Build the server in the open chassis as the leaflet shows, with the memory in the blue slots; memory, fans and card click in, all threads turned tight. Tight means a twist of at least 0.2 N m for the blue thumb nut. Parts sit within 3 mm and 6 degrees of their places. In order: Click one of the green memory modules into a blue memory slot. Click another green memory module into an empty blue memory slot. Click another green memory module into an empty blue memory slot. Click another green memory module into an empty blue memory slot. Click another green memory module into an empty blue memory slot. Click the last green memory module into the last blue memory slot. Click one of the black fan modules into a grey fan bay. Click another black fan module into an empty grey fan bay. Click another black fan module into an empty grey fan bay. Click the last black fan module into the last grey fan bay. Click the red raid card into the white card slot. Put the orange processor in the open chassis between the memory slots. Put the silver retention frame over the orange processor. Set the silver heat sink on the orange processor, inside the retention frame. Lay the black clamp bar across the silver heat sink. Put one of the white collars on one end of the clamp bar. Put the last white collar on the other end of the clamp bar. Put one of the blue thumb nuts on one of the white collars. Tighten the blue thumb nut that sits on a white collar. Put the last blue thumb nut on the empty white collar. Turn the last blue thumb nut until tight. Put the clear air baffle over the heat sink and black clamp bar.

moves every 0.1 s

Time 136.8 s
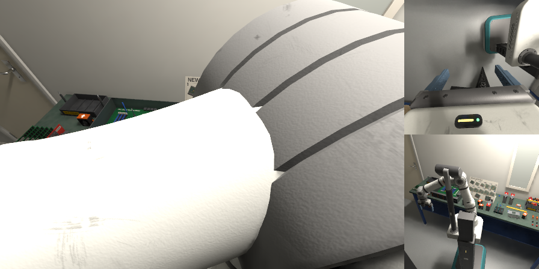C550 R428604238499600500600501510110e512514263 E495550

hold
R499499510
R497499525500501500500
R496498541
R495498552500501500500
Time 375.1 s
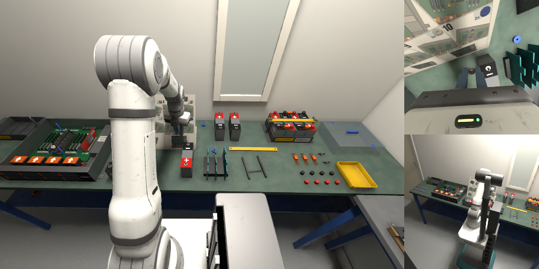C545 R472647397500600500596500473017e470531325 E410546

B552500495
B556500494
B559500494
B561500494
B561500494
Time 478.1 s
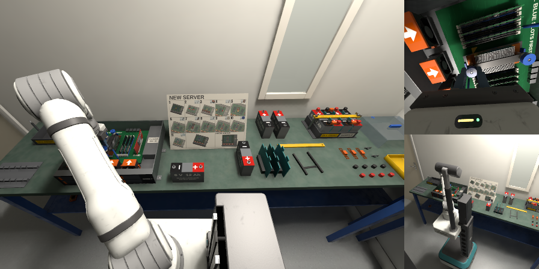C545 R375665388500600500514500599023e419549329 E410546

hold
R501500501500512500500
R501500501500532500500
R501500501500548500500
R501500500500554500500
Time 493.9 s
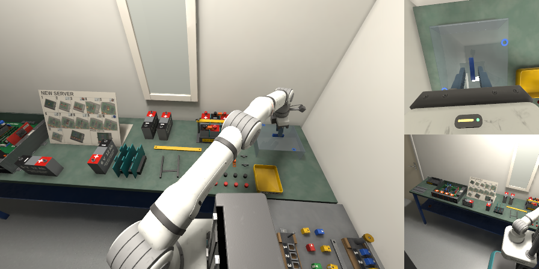C545 R604658408524597498492500400030e529585341 E410546

R500517500
R500509500
R499504500500499500500
hold
hold
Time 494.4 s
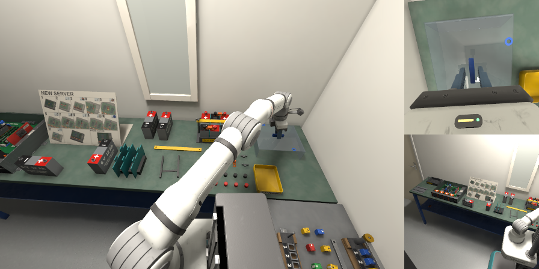C545 R604662408524597498493500400030e529587341 E410546

R500500500500500500477
hold
hold
hold
hold
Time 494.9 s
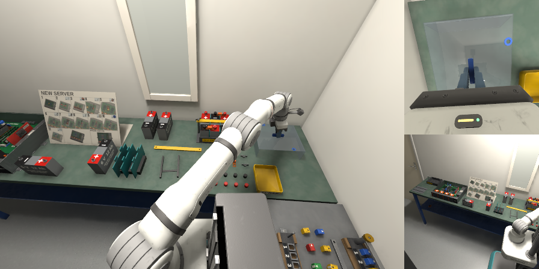C545 R604662408524597498493500400012e529587341 E410546

hold
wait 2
R500484500
R500467500
R500449500
R499442500
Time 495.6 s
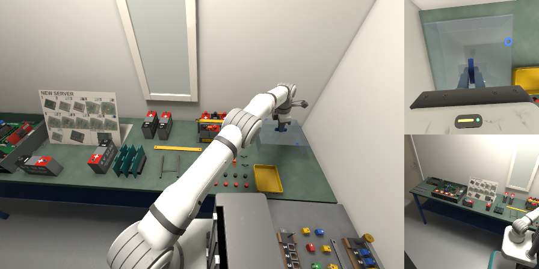C545 R604648408524597498493500400012e528583340 E410546

R496439499
R490440497
R476448493
R462459489
R450475485
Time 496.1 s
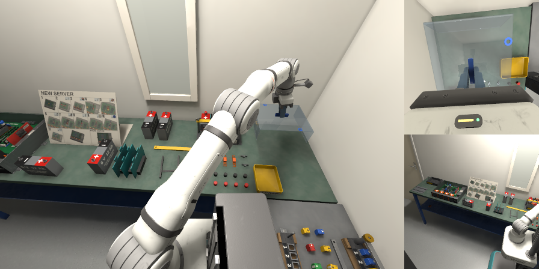C545 R593623405524597498493500400012e521564335 E410546

R444487482500499500500
R442496481
R441498481
R441499482
R442499482500499501500
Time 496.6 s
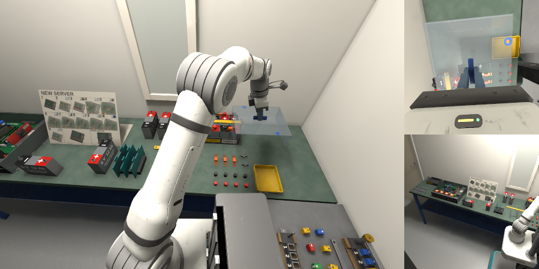C545 R563622396525597499494500400012e502538324 E410546

R442499481
R442499481
R442499482499499500500
R442499482
R442498482
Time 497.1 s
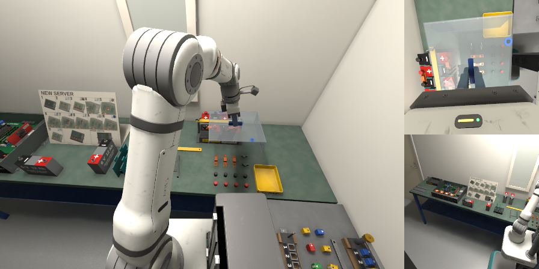C545 R534622386525597499496500400012e486526312 E410546

R442498482
R442499482500499501500
R442499482
R443499482
R443499482500499500500
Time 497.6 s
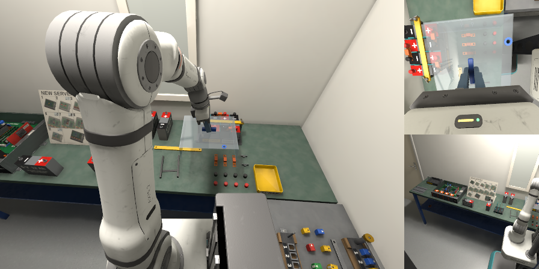C545 R505622377524597500497501400012e473519301 E410546

R442499483
R443499483
R447499484
R455499487499499501500
R473499493
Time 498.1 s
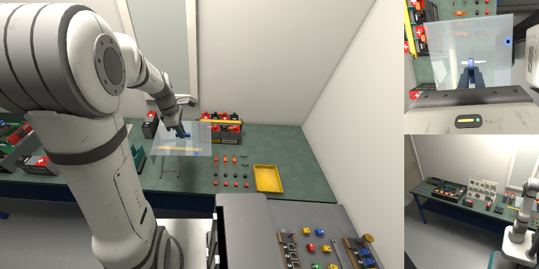C545 R479622370524597500499500400012e466516292 E410546

R489499498
hold
hold
hold
hold
hold
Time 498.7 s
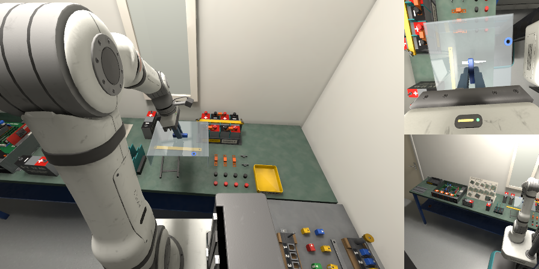C545 R478622369524597500498500400012e465516291 E410546

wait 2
B501500500
B504500500
R500499500 B508500499
B513500499
B518500498
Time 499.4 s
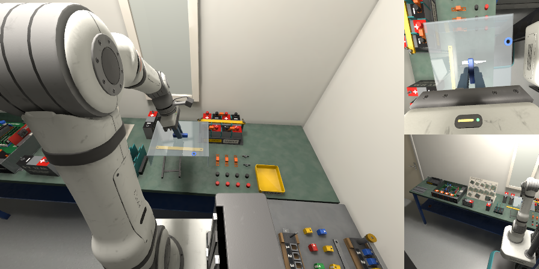C545 R478622369524597500499500400012e465516291 E410546

B522500497
B526500497
B531500495
B535500494
B539500494
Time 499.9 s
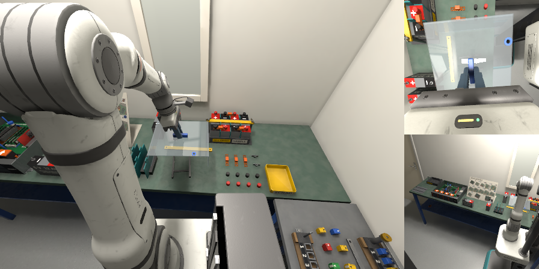C545 R478622370524597500499500400012e464516291 E410546

B542500493
B546500493
B549500493
B553500492
B555500491
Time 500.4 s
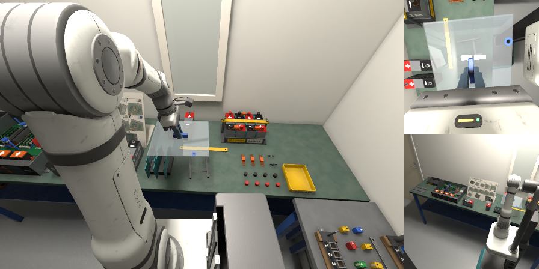C545 R478622370524597500498500400012e465516291 E410546

B557500491
B559500490
B561500489
B562499489
B563499488
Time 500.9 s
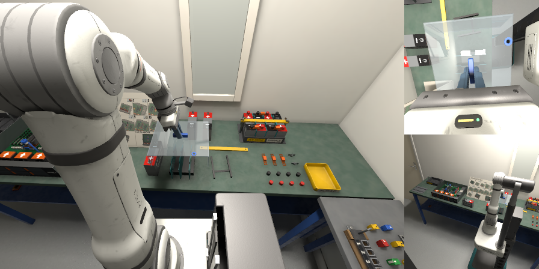C545 R478622370524597500498500400012e465516291 E410546

B564499489
B564499489
B564499489
B564499489
B564499490
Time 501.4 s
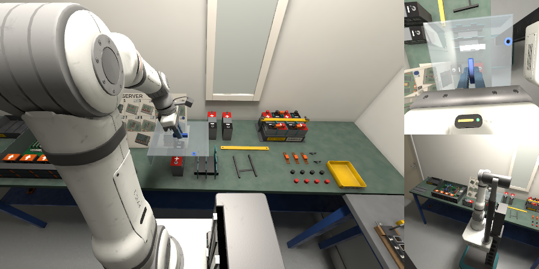C545 R478622370524597500498500400012e465516291 E410546

B562499490
B561499490
B559499491
B557499492
B554499492
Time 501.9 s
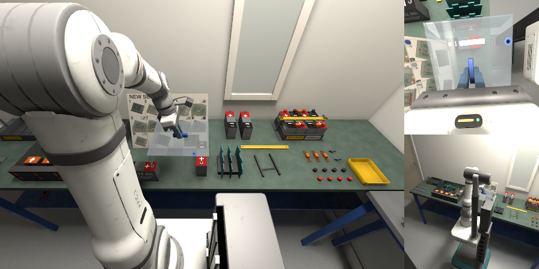C545 R478622370524597500498500400012e465516291 E410546

B552499493
B549499494
B546499495
B542499495
B539499496
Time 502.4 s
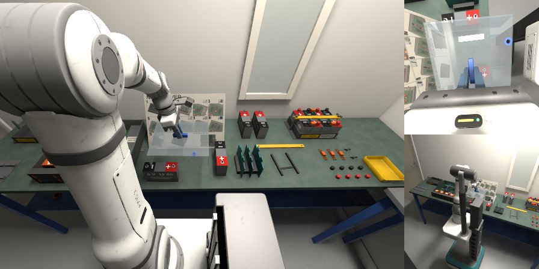C545 R478622370524597500498500400012e465516291 E410546

B535499497
B531499498
B526499499
B522499499
B517498500
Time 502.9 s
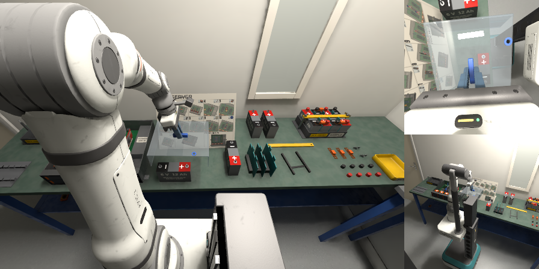C545 R478622370524597500498500400012e465516291 E410546

B513498499
B508498499
hold
hold
hold
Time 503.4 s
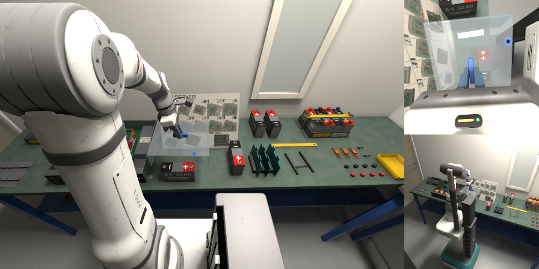C545 R478622370524597500498500400012e465516291 E410546

hold
hold
hold
R486499504 B500500500
R471499508
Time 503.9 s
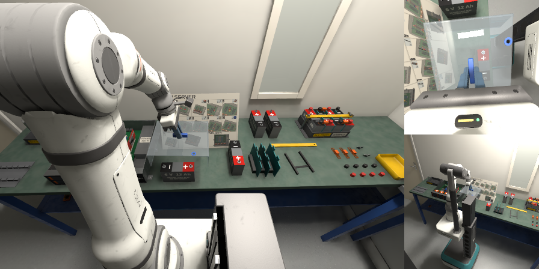C545 R476622370524597500498500400012e464516292 E410546

R455499513
R448500515500499500500
R445499517
R444500517
R444500517
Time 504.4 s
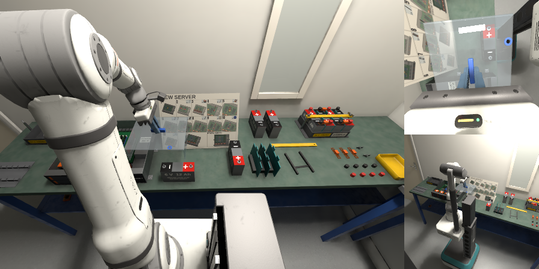C545 R451622378524597500499500400012e457519300 E410546

R444500516
R444499517501499500500
R444499517
R444499516500499501500
R444500516500499501500
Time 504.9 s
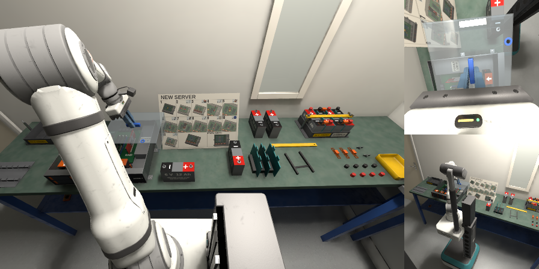C545 R423622386524597500500500400012e445525311 E410546

R444500517
R444500517
R444499517500499500500
R444499516
R444500516
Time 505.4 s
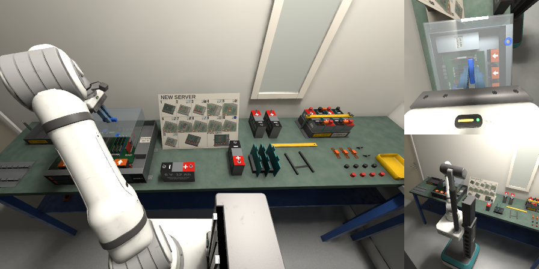C545 R394621395524597500501500400012e429537321 E410546

R445502516
R446507517501499501500
R449515516
R459530512
R471543509
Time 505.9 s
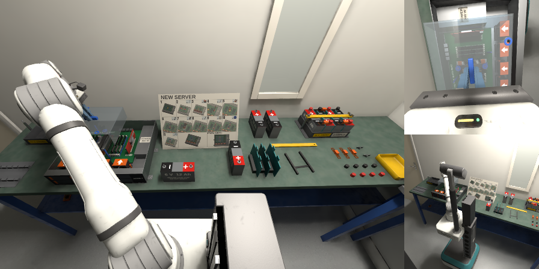C545 R368628403524597501502500400012e413556331 E410546

R485551505
R494553502
R499546500
R501535499
R501518499
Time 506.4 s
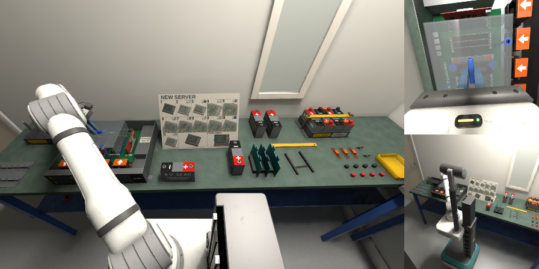C545 R364652404523597501502501400012e407568336 E410546

hold
hold
R500498500
hold
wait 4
R501501499500499499500
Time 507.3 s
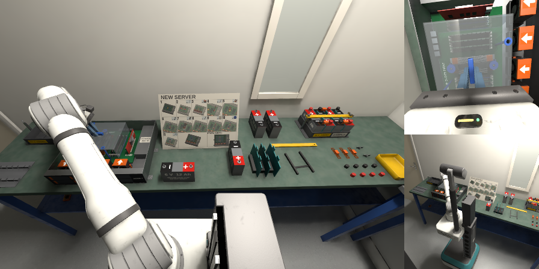C545 R364654404523597501502501400012e407568336 E410546

R502503499
R502507499
R501509500
R501510500
R501509499
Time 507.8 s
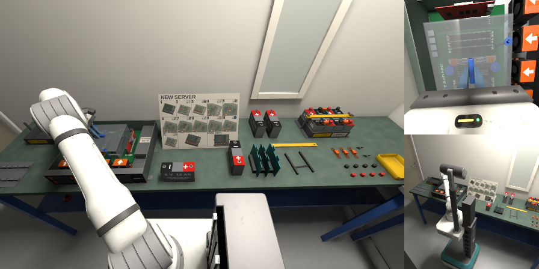C545 R365658404524597501503501400012e407569336 E410546

R501505499
hold
R500500500
hold
R500500500500500500511
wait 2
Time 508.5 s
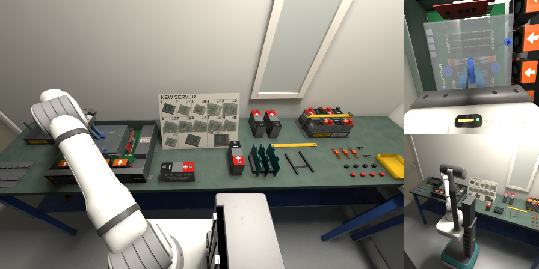C545 R365659404524597501503500400019e407570337 E410546

hold
hold
hold
R500486500
R501470499
R504455495500500502500
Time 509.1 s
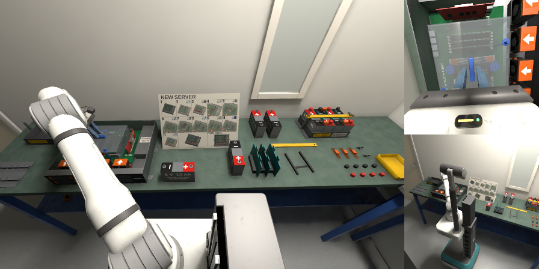C545 R365654404524597501503500400023e407567336 E410546

R509451488500500504500
R516454477500500507500
R522461468499500510538
R526469463499500512500
R526474464499500512500
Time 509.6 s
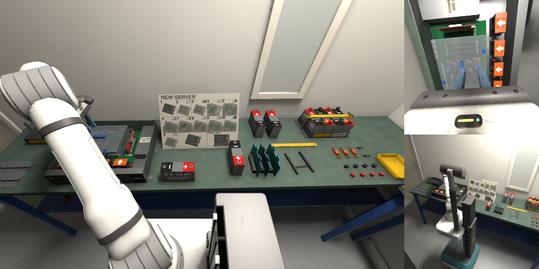C545 R373633392510599501503501400032e421542323 E410546

R520480469499500509500
R514486478499500506500
R507493489499500503500
R503498496
hold
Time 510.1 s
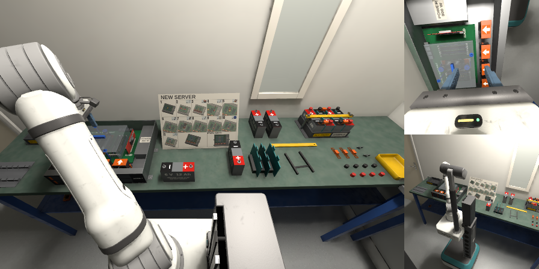C545 R379627382500600500503500400061e430531314 E410546

hold
R500500500
hold
hold
hold
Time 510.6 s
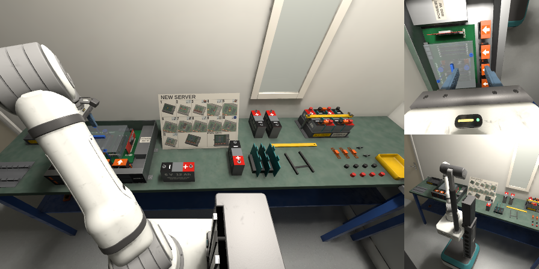C545 R379627382500600500503500400061e430531314 E410546

hold
hold
hold
hold
hold
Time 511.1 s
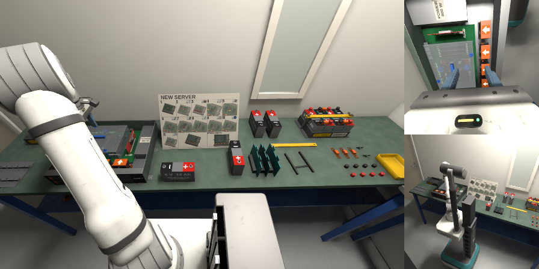C545 R379627382500600500503500400061e430531314 E410546

done
